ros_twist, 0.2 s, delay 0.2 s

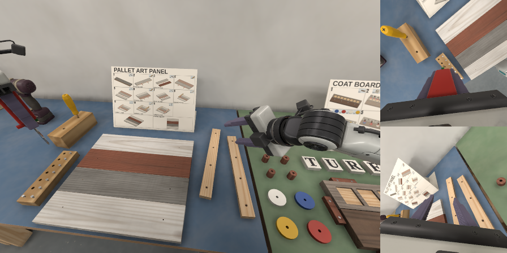R 543 -153 162, 68 34 -64, -40 -56 -72, 64. L 531 507 220, 0 1 -100, -58 -82 -1, 42. Base. Head 0 40. Camera 155 0 516, 77 0 -64, 0 -100 0

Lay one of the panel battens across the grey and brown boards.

right_twist: {linear: {x: -0.032, y: 0.047, z: -0.045}, angular: {x: -0.39, y: 0.46, z: 0.31}}
right_gripper: {position: 0.064}
left_twist: {linear: {x: 0.000, y: 0.000, z: 0.000}, angular: {x: 0.00, y: 0.00, z: 0.00}}
left_gripper: {position: 0.032}
cmd_vel: {linear: {x: 0.000, y: 0.000}, angular: {z: 0.00}}
head: {pan: 0.00, tilt: 0.00}
